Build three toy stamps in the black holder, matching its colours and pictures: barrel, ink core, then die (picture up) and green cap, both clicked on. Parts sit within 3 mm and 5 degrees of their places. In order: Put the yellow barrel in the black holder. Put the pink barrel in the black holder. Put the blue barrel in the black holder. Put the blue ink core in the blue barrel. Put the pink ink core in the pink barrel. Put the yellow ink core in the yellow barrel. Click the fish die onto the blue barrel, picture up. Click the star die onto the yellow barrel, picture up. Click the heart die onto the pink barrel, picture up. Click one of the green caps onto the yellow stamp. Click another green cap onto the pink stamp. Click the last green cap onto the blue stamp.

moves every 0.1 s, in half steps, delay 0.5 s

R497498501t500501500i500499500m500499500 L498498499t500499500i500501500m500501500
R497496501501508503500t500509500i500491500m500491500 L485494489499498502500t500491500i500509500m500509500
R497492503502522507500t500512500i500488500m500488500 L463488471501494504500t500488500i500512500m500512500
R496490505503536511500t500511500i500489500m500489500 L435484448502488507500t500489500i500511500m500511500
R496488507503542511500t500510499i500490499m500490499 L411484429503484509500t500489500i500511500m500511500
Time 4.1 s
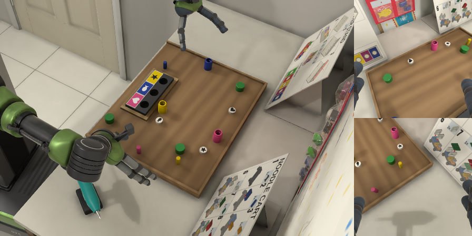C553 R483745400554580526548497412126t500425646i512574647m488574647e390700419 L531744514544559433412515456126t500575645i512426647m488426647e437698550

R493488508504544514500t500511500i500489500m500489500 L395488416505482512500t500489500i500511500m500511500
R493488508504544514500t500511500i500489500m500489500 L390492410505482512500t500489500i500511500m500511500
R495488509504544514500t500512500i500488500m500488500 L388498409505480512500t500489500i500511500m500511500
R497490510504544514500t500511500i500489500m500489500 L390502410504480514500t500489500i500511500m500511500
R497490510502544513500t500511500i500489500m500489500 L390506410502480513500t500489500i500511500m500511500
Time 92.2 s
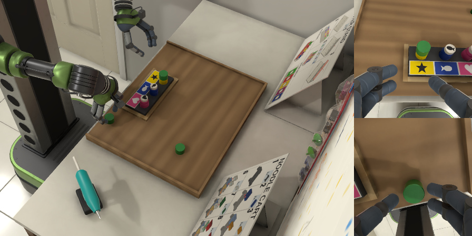C553 R456790468499600500436500424038t500472646i512527646m488527646e365734488 L484768526553577463443500418042t500530646i512471647m488471647e390719603

Rt500504500i500496500m500496500
Rt500505500i500495500m500495500
Rt500505500
Rt500505500i500495500m500495500
Rt500505500i500495500m500495500
Rt500505500i500495500m500495500
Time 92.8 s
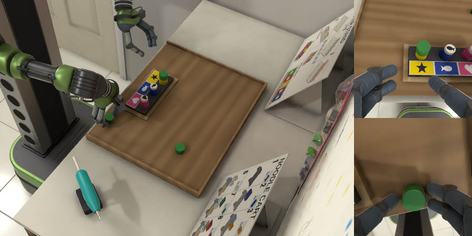C553 R456792468499600500436500423038t500472646i512527646m488527646e365734488 L484768526553577463443500418042t500530646i512471647m488471647e390719603

Rt500506498i500496499m500496499
Rt500520492i500486495m500486495
Rt500531483i500476489m500476489
Rt500534480i500472487m500472487
R498498499i500472487m500471487
R498482499t500531482m500470486
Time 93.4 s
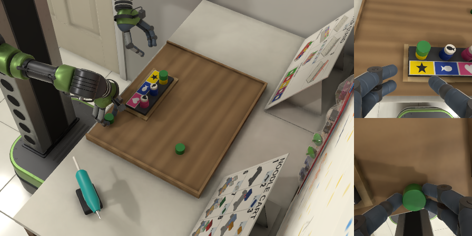C553 R456792468499600500436500423025t500479646i512521647m488520647e365734488 L484768526553577463443500418042t500530646i512471647m488471647e390719603

R504464501500502500500t500531483i500471487
R524438512497512501500
R549424524497522503500
R579424540497532503500
R601434551497536503500
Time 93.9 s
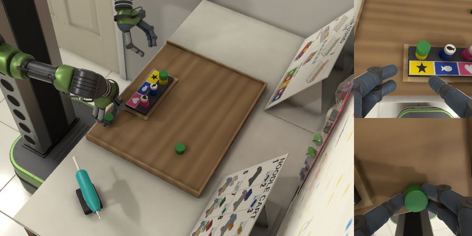C553 R456792468499600500436500423020t500483644i512520646m488520647e365734488 L484768526553577463443500418042t500530646i512471647m488471647e390719603

R606456555497536503500
R601474551497532503500
R583494543499526504500
R563504533499520502500
R538508520500512500500
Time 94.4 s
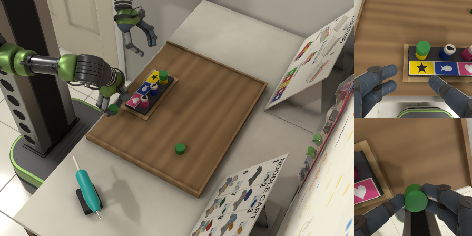C553 R462780471498600499428498430020t500483644i512520646m488520647e369735485 L484768526553577463443500418042t500530646i512471647m488471647e390719603

hold
hold
hold
hold
hold
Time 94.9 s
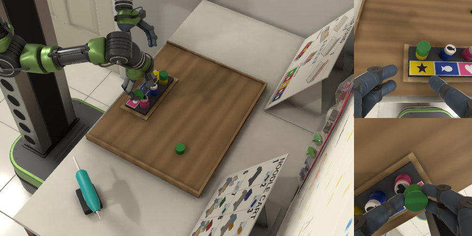C553 R482775481494600498415494448020t500483644i512520646m488520647e386736481 L485768526553577464443500418042t500530646i512471647m488471647e390719603

hold
R499500497
hold
hold
Rt500530484m500470485
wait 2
R501506503499500502500
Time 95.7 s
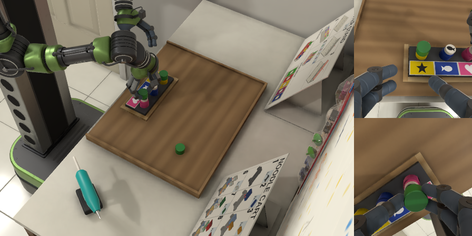C553 R484776482495600498414494450020t500483644i512520646m488520647e387736481 L485768526553577463443500418042t500530646i512471647m488471647e390719603

R505512504501500504500
R506518502
R504520501
R500524500
R500526500
R498530499
R498534499
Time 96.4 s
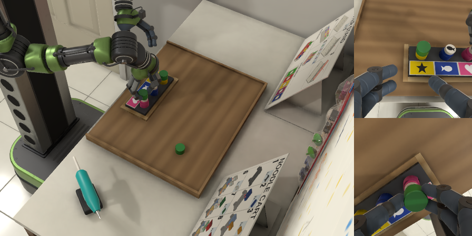C553 R485777482494600498414494450020t500483644i512520646m488520646e388736481 L485768526553577463443500418042t500530646i512471647m488471647e390719603

R497532501
R497536501t500532482i500472488m500472488
hold
R496528499
R494508498
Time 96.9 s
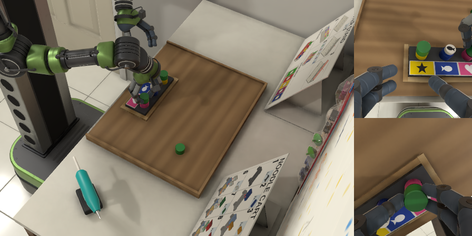C553 R485782482493600498414493450020t500483644i512520646m488520646e389736481 L485768526553577463443500418042t500530646i512471647m488471647e390719603

R494486498
R496484499
R496486499
R497490501
hold
